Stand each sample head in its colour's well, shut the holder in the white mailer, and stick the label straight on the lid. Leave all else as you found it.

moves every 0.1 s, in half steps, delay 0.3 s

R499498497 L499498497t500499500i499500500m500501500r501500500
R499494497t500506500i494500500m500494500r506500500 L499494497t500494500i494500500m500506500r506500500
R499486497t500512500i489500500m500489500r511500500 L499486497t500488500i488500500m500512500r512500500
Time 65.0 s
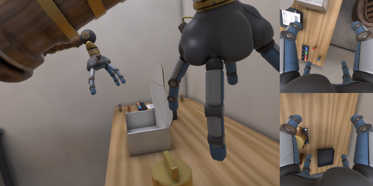C511 R539524326522594526582497442195t500390679i609500679m500609679r391500679e428495292 L452528474523597489457500410196t500610679i610500679m500390679r390500679e331465474

R499486497i489500500m500489500r511500500 L499486497t500489500i488500500m500512500r512500500
Rt500509500i489500500m500489500r511500500 L499492497t500491500i489500500m500511500r511500500
Rt500506500i489500500m500489500r511500500 Lt500494500i489500500m500511500r511500500
Rt500505500i489500500m500489500r511500500 Lt500495500i489500500m500511500r511500500
Rt500505500i489500500m500489500r511500500 Lt500495500i489500500m500511500r511500500
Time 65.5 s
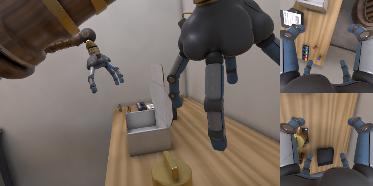C511 R539522326522594525582497442177t500402679i598500679m500598679r402500679e428494292 L452526474523597489457500410176t500598679i597500679m500403679r403500679e332465474

Rt500507500i489500500m500489500r511500500 Lt500493500i489500500m500511500r511500500
Rt500508500i489500500m500489500r511500500 Lt500492500i489500500m500511500r511500500
R497498497t500508500i489500500m500489500r511500500 L497496497t500491500i488500500m500512500r512500500
Rt500508500i489500500m500489500r511500500 Lt500491500i488500500m500512500r512500500
Rt500509500i489500500m500489500r511500500 Lt500491500i488500500m500512500r512500500
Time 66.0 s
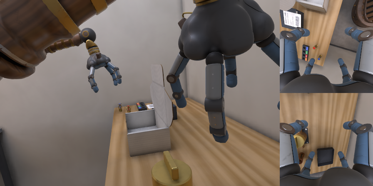C511 R539522326522594525582497442151t500411679i582500679m500582679r418500679e428494292 L452526474523597489457500410150t500588679i582500679m500418679r418500679e332464474

R499498497t500509500i488500500m500488500r512500500 Lt500491500i488500500m500512500r512500500
Rt500509500i488500500m500488500r512500500 Lt500491500i488500500m500512500r512500500
Rt500509500i488500500m500488500r512500500 Lt500491500i488500500m500512500r512500500
Rt500511500i487500500m500487500r513500500 Lt500489500i488500500m500512500r512500500
Rt500512500i487500500m500487500r513500500 Lt500488500i488500500m500512500r512500500
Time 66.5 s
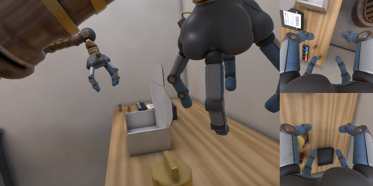C511 R539522326522594525582497442121t500425679i566500679m500566679r434500679e428495292 L452525474523597489457500410119t500574679i564500679m500436679r436500679e331464474

Rt500512500i487500500m500487500r513500500 L499496497t500488500i487500500m500513500r513500500
Rt500513500i487500500m500487500r513500500 L503494499t500487500i487500500m500513500r513500500
Rt500513500i487500500m500487500r513500500 L509490499501500498500t500487500i487500500m500513500r513500500
Rt500513499i487500499m500487499r513500499 L515488500t500487500i488500500m500512500r512500500e518506495
Rt500513499i494500499m500494499r506500499 L518484502503500499500t500487500i494500500m500506500r506500500e524510491
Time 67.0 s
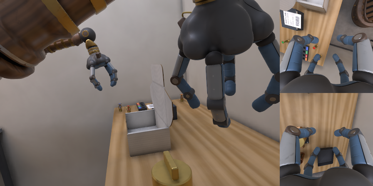C511 R539522326522594525582497442086t500442679i547500679m500547679r453500679e428495292 L452525474523597489457500410085t500558679i547500679m500453679r453500679e332464474

Rt500513500i495500500m500495500r505500500 L523482501503502497500t500487500i495500500m500505500r505500500e528508492
Rt500511500i498500500m500498500r502500500 L527480502t500498499i496500499m500504499r504500499e530508491
Rt500502499i492500498m500492498r508500498 L529478501503500497500t500492496i485500494m500515494r515500494e535510488
Rt500510495i480500491m500480491r520500491 L531476501503500497500t500496500i499500500m500501500r501500500e536510486
Rt500502500i497500499m500497499r503500499 L533474502501500496500t500494499i494500498m500506498r506500498e538512485
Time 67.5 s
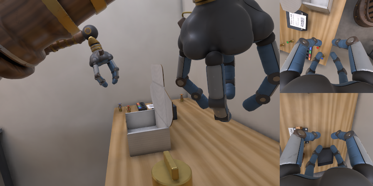C511 R539522326522594525582497442053t500462679i534500679m500534679r466500679e428495292 L458521475525596490457502410052t500537679i534500679m500466679r466500679e336466473

Rt500509497i492500496m500492496r508500496 L533474502501500496500t500489496i487500493m500513493r513500493e541514482
Rt500511496i490500495m500490495r510500495 L532476500501498496500t500500501i505500502m500495502r495500502e543514478
Rt500498502i509500504m500509504r491500504 L530478499t500502502i508500503m500492503r492500503e541514475
L526480498501498498500e544516472
L524484497498498499500e545518470
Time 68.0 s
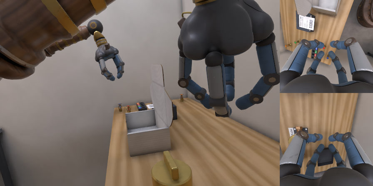C511 R539522326522594525582497442035t500469677i524500675m500524675r476500675e428495292 L466515476528596491457504410035t500531677i524500676m500476676r476500676e345469469

L520488496e544516468
Ri502500500m500502500r498500500 L517494493497498501500e543518463
L513500492495496503500e542518461
L509504490495496503500e540518460
L507506492497498503500e536516459
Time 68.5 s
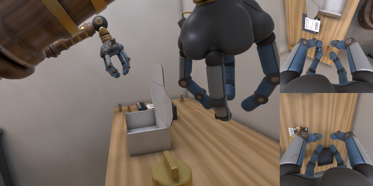C511 R539522326522594525582497442045t500468679i532500679m500532679r468500679e428495292 L474511476529595489458503409045t500533679i532500679m500468679r468500679e356474461

L506508494499496502500e536514459
L505510497501496503500e534514460
L503514499501496503500e532512460
L501518498501496503500e530512459
L495522496503496505500e526512458
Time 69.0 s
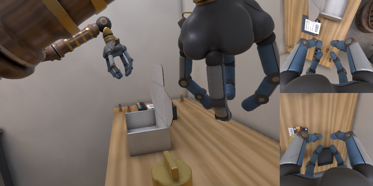C511 R539522326522594525582497442046t500467679i533500679m500533679r467500679e428495292 L477513474526595486461497408045t500533679i532500679m500468679r468500679e366479449

L489526496502494507500e523512459
L488528498502494507500e521510460
L488528498505496506500e518510464
L487528500505498506500e517508466
L487526502506496506500e517506466
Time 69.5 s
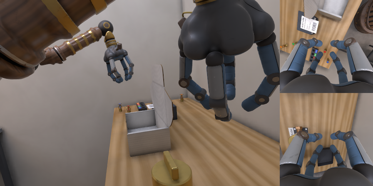C511 R539522326522594525582497442046t500467679i533500679m500533679r467500679e428495292 L476519474522597487465496406045t500533679i532500679m500468679r468500679e372484437

L487526502506496506500e515506467
L483528501506496506500e512506470
L479530502506496506500e509506471
L477530501506498508500e509506471
L475530498506498508500e508504475
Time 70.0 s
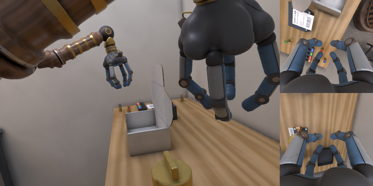C511 R539522326522594525582497442046t500467679i533500679m500533679r467500679e428495292 L473528475517598492468498405045t500533679i532500679m500468679r468500679e376487427

L475528498506498508500e507504477
L473526500503498509500e507504479
L473526500503500509500e506504481
L475524498504500508500e504502482
L475520498504498508500e503502484
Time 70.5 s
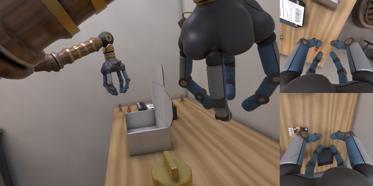C511 R539522326522594525582497442046t500467679i533500679m500533679r467500679e428494292 L466536475510599497471500404045t500533679i532500679m500468679r468500679e376489418

L477518499502498507500e504500489
L480516498503500505500e503500490
L482512498503500505500e503500490
L485510500e506500495
L490508499501500503500e505500497
